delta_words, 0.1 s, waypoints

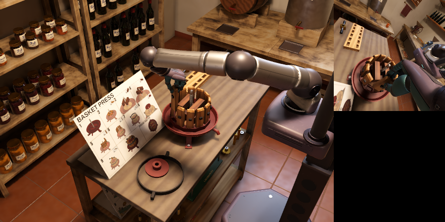R 33 861 1154, 1 100 1, 90 -2 43, 9, tips 15 34 124, 23 58 126, 6 59 125, -10 43 56, -22 42 51. Base. Camera 1119, 0 65 76, 100 0 0

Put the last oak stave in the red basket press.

R right 1 down 47 ccw 2 close 9t502518494i498489496m499492496r501499500l501499500 B500499500
